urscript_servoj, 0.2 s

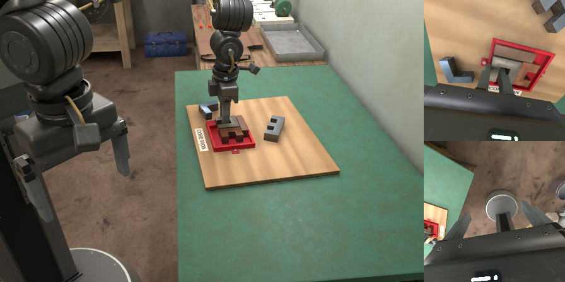R joints 138 -9 -131 103 -32 37 -157, 456 9 253, 0 0 -100, 0 -100 0, 110. L joints -11 105 -25 129 -52 -9 -3, 261 521 48, 0 0 -100, 80 -60 0, 18. Torso joints 735. Base. Camera 839 -145 599, -56 59 -58, 73 68 -1
servoj([2.4106, -0.1516, -2.2902, 1.8030, -0.5621, 0.6385, -2.7344]) # right
rq_move(0) # right
servoj([-0.1895, 1.8356, -0.4436, 2.2591, -0.9049, -0.1651, -0.0498]) # left
rq_move(213) # left
set_torso([0.735])
set_base([0.000, 0.000, 0.0000])

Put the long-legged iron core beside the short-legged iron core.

servoj([-0.1891, 1.8322, -0.4484, 2.2561, -0.9007, -0.1694, -0.0547]) # left
rq_move(254) # left
set_base([0.000, 0.000, 0.0004])
